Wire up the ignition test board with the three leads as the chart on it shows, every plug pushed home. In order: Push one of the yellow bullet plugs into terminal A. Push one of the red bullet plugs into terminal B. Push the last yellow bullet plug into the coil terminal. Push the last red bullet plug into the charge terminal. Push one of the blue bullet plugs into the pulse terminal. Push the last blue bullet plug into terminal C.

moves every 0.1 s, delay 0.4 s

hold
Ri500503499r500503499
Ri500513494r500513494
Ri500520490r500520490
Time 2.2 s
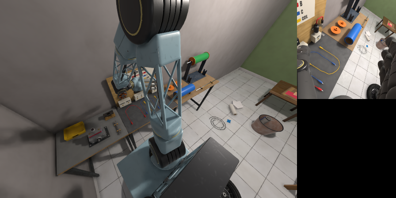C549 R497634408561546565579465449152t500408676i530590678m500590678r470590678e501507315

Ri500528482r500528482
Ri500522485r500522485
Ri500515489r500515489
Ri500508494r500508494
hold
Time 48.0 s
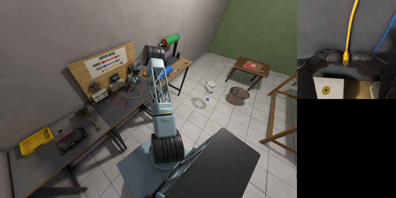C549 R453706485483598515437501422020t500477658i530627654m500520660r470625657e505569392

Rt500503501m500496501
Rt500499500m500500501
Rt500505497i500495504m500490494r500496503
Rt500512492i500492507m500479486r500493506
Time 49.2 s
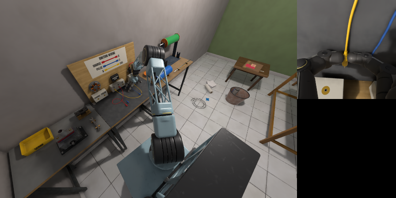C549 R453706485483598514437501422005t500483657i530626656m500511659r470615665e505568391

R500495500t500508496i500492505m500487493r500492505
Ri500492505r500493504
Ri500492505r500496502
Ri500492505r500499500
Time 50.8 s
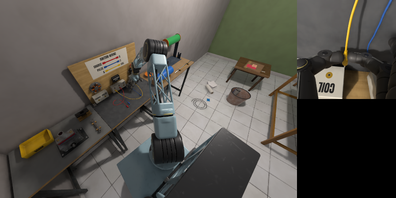C549 R457697480484597517437503422005t500484658i530595676m500511660r470595676e507559386

R502500496 B505500500
R501500498
hold
hold
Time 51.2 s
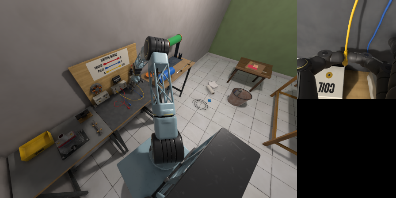C549 R461697476484597517437503422005t500484658i530595676m500511660r470595676e509555384

R505490499498500501500
R511481499494501503500
R516481504487501508500t500509494i500499500m500486491
R516490509480501513500
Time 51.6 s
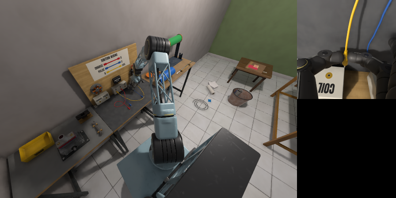C549 R461697475484597516437503422005t500484658i530595676m500511660r470595676e509555384

R513500515477501515500t500511493m500483489e531549529
R508505517478501515500t500514492m500479486e513556530
R498508517483501513500t500515490m500476483e503557528
R493511517488500510500t500517489m500474481e500553523
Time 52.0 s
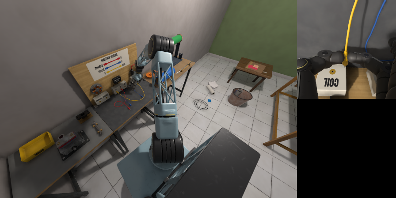C549 R465691475480598508437493423005t500484657i530595676m500512660r470595676e517555385

R494508511493500506500t500518488m500472480e499536514
R496504504497500503500t500519488m500471480e499516506
hold
hold
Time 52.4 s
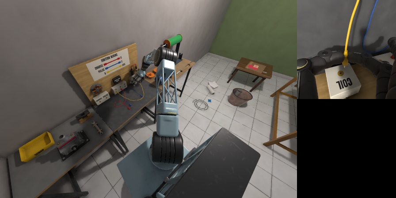C549 R467692481462590480440459431004t500484657i530594676m500511659r470595677e525576396

R498500504499500499500
R495500506498499498500
R493501507
R494501505499499499500t500518488m500473480r500499500
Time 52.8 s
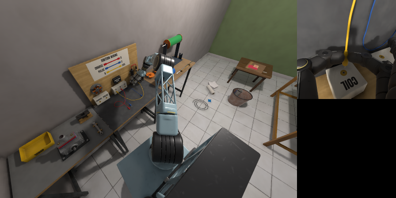C549 R465694483457586474443452434004t500484658i530594676m500511660r470595677e524586400

R495500504t500515491i500497502m500477485r500497501
R495500505t500511493i500494503m500482489r500496502
R494501505t500509495i500496502m500486492r500496501
R494500505i500499500r500499500
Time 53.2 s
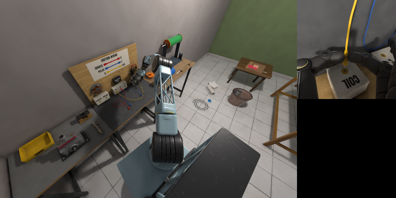C549 R464695485458587472443452434004t500484658i530594676m500511660r470595677e521589401

R494499504i500502499r500501499
R495499505i500503498r500503499
hold
Rt500511493i500503499m500482489r500502499
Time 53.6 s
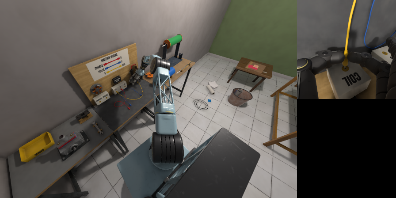C549 R462695487459587472443451434004t500484658i530591678m500511660r470592678e518593402

R499500501t500513492m500479486
Rt500515491m500477484
Rt500517490m500474482
Rt500518488m500472479r500501500
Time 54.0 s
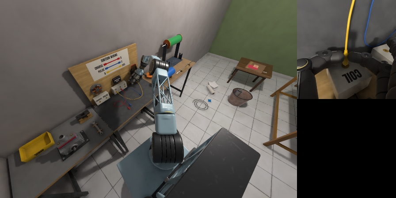C549 R460694489459587472443451434005t500484658i530592677m500512660r470593677e516596403

Rt500519488m500470478
R497500502501500500500t500519487
R496499504501501501500
R494499506501501502500
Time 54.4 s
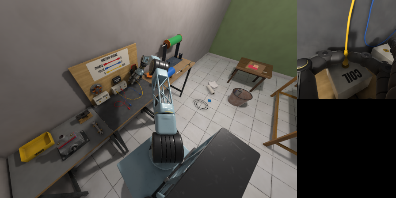C549 R460695489459587472443452434004t500484658i530595676m500512660r470594676e516596403

R493499507502501502500
R492499508
R493498507502501501500
R494498507
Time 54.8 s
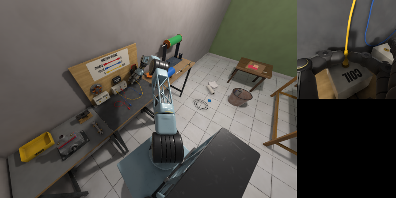C549 R459695489459587473443452434004t500485658i530595676m500512661r470595676e516596403

R494498507
hold
hold
R495498506t500509494m500483490
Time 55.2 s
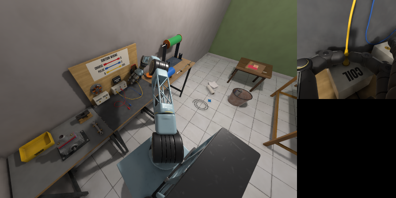C549 R458695491457587475443452434004t500485658i530595677m500512661r470595676e516596403

R496499505t500499500m500499500
R498499503m500500501
R500501501t500499500m500501500
R501501499t500499500
R501502499t500498500m500501499
R501501499t500494500i500502499m500505499r500502499
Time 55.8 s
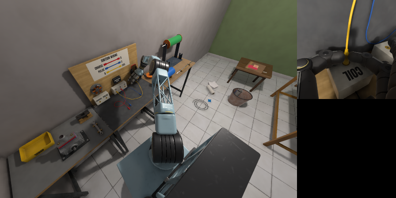C549 R458695491457587475443452434005t500485658i530595677m500513661r470595676e516596403

R501501499t500491500i500516492m500510499r500516491
Ri500520488m500511499r500520488
Ri500521486m500506499r500520487
Rt500498500i500512491m500501500r500515490
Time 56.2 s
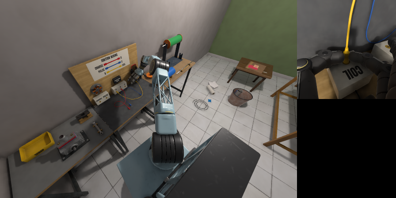C549 R458695491456587475443452433007t500484658i530595677m500514661r470595676e517595403

Ri500511491r500510492
Ri500507494r500507494
R499500501i500505496r500503497 B499500500
R497500503i500505496 B496500500
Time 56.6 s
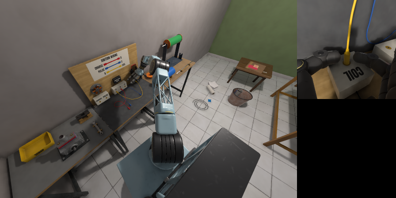C549 R459695491456587475443452434025t500476658i530611668m500524660r470612666e517595403

R495500506i500505496 B492500500
R494499508i500505496 B489500500
R492499510i500503497r500505496 B487500500
R491500511 B486500500
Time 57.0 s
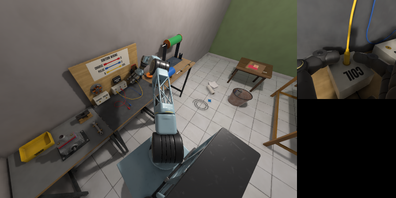C549 R459695491456587475443452434025t500475658i530618663m500523660r470619662e517596403

R490500511 B485500500
R491500511r500501499 B486500500
R492500509 B487500500
R493501508 B489500500
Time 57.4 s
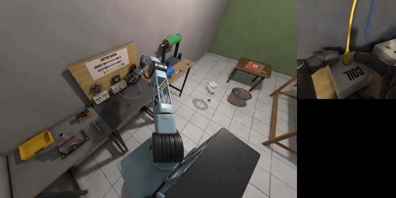C549 R457695493456587475443452434025t500475658i530623659m500523660r470621660e514601403

R495500506 B492500500
R497500504 B495500500
hold
hold
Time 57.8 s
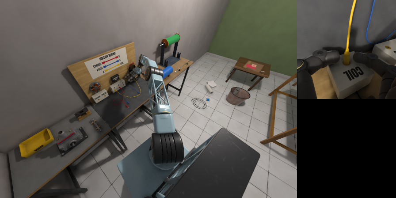C549 R452695498456587475443452434025t500475658i530624657m500523660r470625657e508611405

R500499500
hold
hold
hold
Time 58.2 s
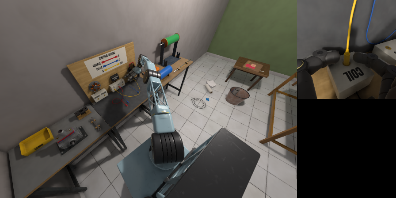C549 R451695500456587475443452433025t500475658i530624657m500523660r470625657e505618405

R505492501
R509484502
R509483500500504500500
R505488496500507499500
R504490494501509499500
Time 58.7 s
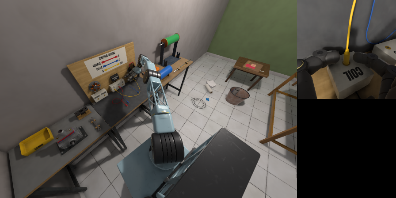C549 R451695500456587475443452433025t500475658i530624657m500523660r470625657e505617405

R504490494502509499500
R504491493502511499500
R503491491502514498500
R503491488502517498500
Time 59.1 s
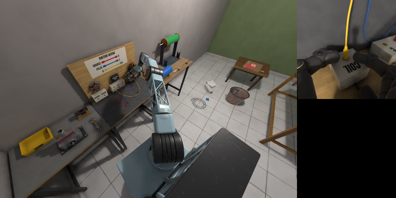C549 R454690500456587477439452437025t500475658i530624657m500523660r470625657e509608405

R502491485502520498500
R502491482502523497500
R500491478502525496500
R498492474502527495500
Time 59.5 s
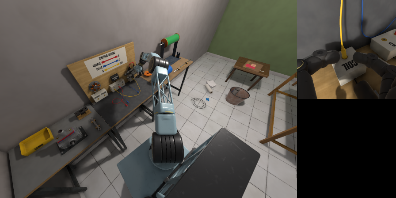C549 R455686497454588487429455446025t500475658i530624657m500523660r470625657e516588401

R497494472501529495500
R496495471501529495500
R494496470500528495500
R493497471500526495500
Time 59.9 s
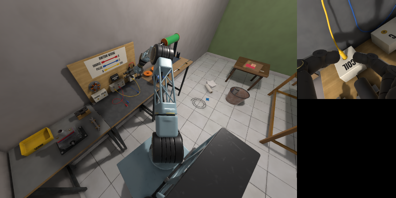C549 R456683491457590504413460471025t500475658i530624657m500523660r470625657e518566391

R493499472499525495500
R493499473499524495500e460482473
R493499474498524495500e464486475
R493499474498523495500e464489476
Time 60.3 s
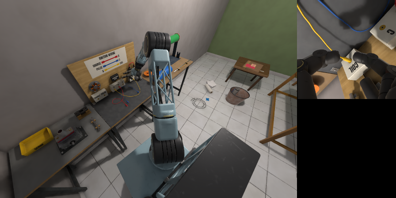C549 R455681481466592520406465504025t500475658i530624657m500523660r470625657e507547377

R492500474498523495500e463492476
R492499473498524495500e465494477
R493499473497525496500e468496478
R493500473496525496500e467499479
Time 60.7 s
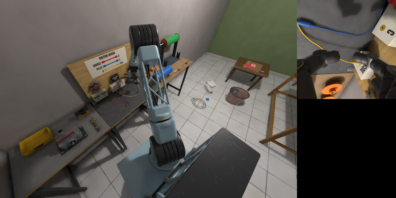C549 R453680469481594529412471538025t500475658i530624657m500523660r470625657e492538366

R493500472496526496500e463501478
R492500469496528496500e462503477
R492499468495529496500e464505479
R492500468494529497500
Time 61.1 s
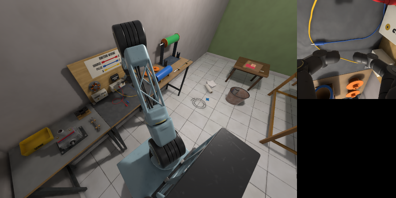C549 R451680458496595530430476567025t500475658i530624657m500523660r470625657e479535356

R492500468494529497500
R493501467494529498500
R492501467494529499500
R493503467494529499500
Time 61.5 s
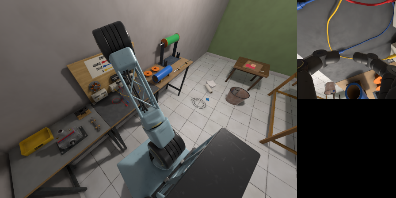C549 R449679445513597522465483592025t500475658i530624657m500523660r470625657e465535347

R492507465494529500500
R492512463493529501500
R493518463494528501500
R493524464495525501500
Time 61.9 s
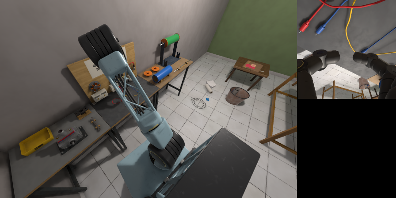C549 R446679431521597508506491599025t500475658i530624657m500523660r470625657e456537341

R493526468496520502500
R495524475497513502500
R498516485498507501500
R499508493499503500500
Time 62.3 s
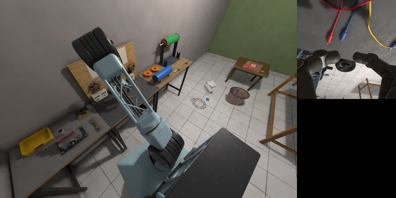C549 R443684415520598492546498589025t500475658i530624657m500523660r470625657e452539338

hold
hold
hold
R499506502500503500500
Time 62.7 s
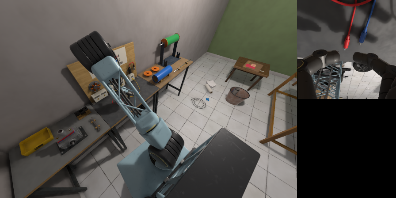C549 R441693405516597484563502577025t500475658i530624657m500523660r470625657e449541339

R500514504500505500500
R500520505500506500500
R500521504500506501500
R500520502
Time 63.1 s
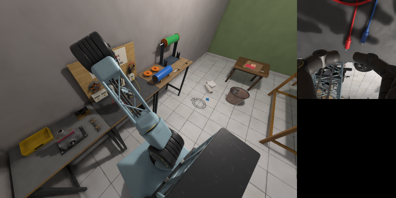C549 R441694404516597484565502576025t500475658i530624657m500523660r470625657e449541339

R500517500
R500514500
R500513500500500500500
Rm500504504
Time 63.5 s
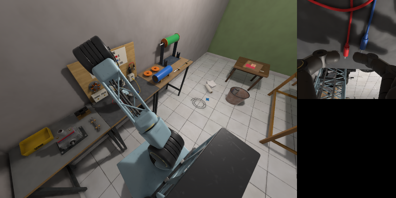C549 R441701406514597482570503571025t500475658i530624657m500523660r470625657e447546343

Rm500507507
Rm500510509
Rm500511510
Rt500503500m500508509
